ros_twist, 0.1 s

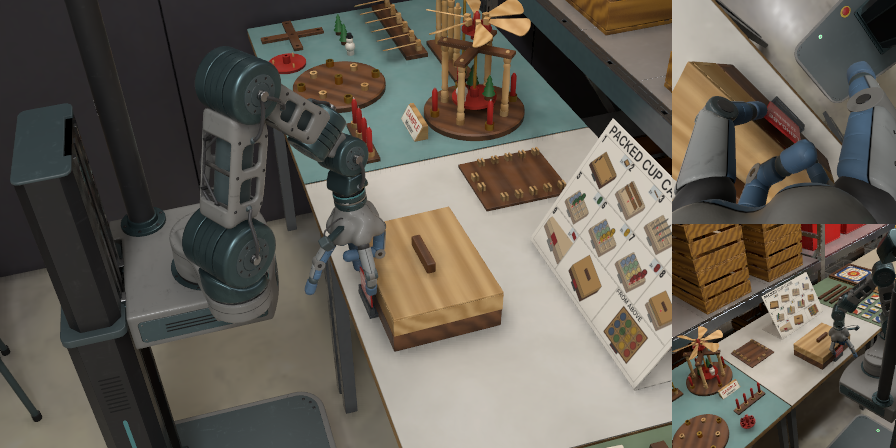R 332 -64 80, 7 -14 -99, -2 99 -14, 66, tips 0 -43 158, 106 0 151, 0 42 160, 24 0 99. Base. Camera 81 -1197 1142, 14 77 -63, 97 -24 -7

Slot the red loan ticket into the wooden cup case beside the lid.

twist: {linear: {x: 0.000, y: 0.000, z: 0.000}, angular: {x: 0.00, y: 0.00, z: 0.00}}
gripper: {position: 0.051}
thumb: {thumb_x: 0.000, thumb_y: 0.000, thumb_z: 0.000}
index: {index_x: 0.000, index_y: 0.000, index_z: 0.000}
middle: {middle_x: 0.000, middle_y: 0.000, middle_z: 0.000}
ring: {ring_x: 0.000, ring_y: 0.000, ring_z: 0.000}
cmd_vel: {linear: {x: 0.000, y: 0.000}, angular: {z: 0.00}}
